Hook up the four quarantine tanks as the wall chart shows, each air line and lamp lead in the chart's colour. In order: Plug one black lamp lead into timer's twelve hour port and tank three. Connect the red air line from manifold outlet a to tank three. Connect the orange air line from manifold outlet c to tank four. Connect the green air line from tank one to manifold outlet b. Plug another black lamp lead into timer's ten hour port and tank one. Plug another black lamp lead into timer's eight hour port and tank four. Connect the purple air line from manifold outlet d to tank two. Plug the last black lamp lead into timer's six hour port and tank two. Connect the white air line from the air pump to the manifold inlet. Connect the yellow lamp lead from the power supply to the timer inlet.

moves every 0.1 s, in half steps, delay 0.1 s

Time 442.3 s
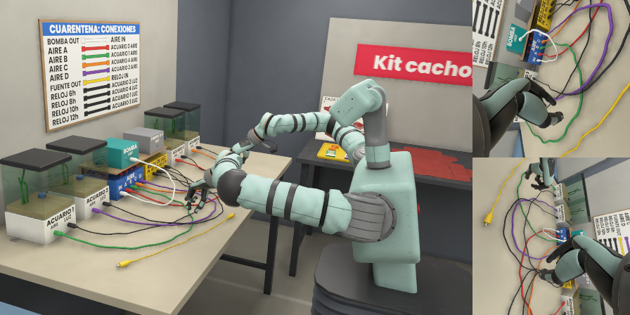C517 R508629633490591539403500476009t513525605i513554605m505537562e600588658 L470648573477594473577500436004t513473603i514450604m505464562e506597495

R470528459500534500500 L426490428500506500500t500503501i499496501
R470528459500534500500 L424492430499506502500m500500501
R470528459498534501500 L424494430499506502500
R470528459498534501500 L425496430498508501500
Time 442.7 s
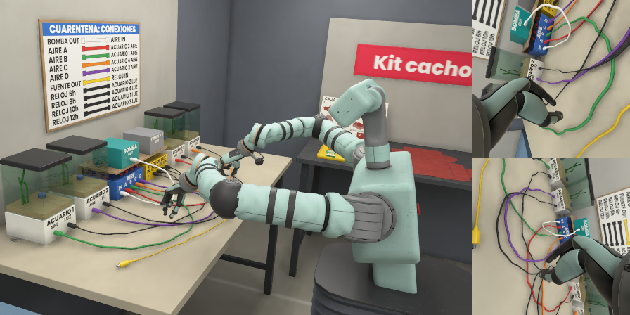C517 R501636625501592540400500502009t513525605i513554605m505537562e584591652 L453647558476593474573500432008t513475604i513446605m505463563e503599482

R472528459500534500500 L424498430500508500500e497506464
R472528459500532500500 L424500428500506500500
R471528461499532502500 L427502431499506502500
R474524466499530502500 L430504436499506502500
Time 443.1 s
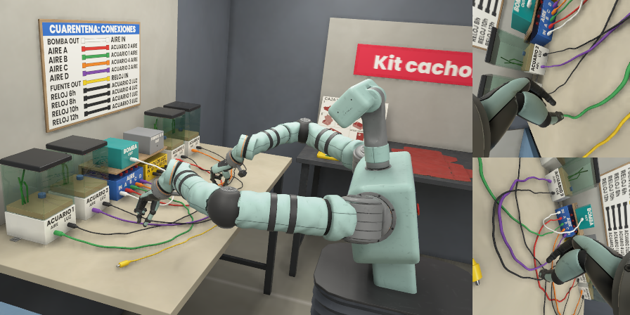C517 R494643616511592538404500527009t513525605i513554605m505537562e569593643 L435648542474593474570499428008t513475604i513446605m505463563e503600474

R477522469498526501500 L437504440499506502500
R481520472498522501500 L447506449499506502500
R485516477499520502500 L456504457499504502500
R488512482499516502500 L464504465499502502500
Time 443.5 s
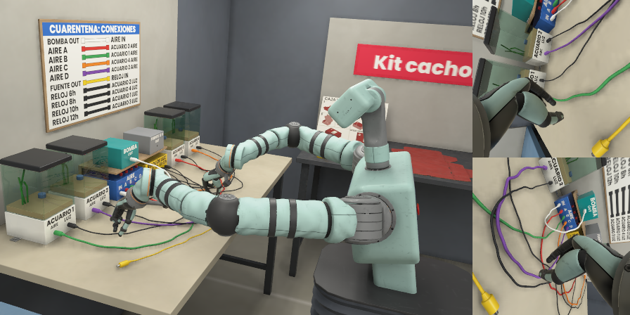C517 R489648610517592534410500544009t513525605i513554605m505537562e560595634 L422650531473593475567499425008t513475604i513446605m505463563e503603474

R492508485500512500500 L472502474499502502500
R494504490500508500500 L482500481499502502500
R498502493499504502500 L492498490
R501500496499502502500 L498496493
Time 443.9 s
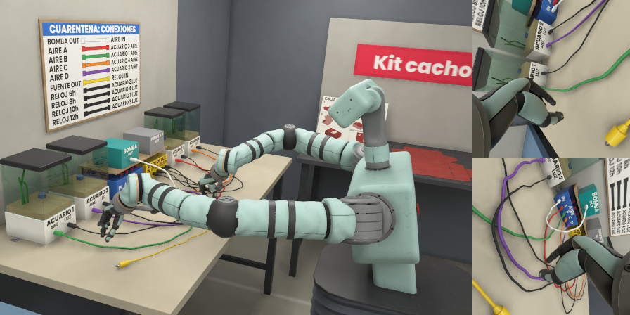C517 R487650608519593533414500550009t513525605i513554605m505537562e557596630 L417651526472593476566500425008t513475604i513446605m505463563e503605475

hold
hold
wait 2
L506496502
L508496502
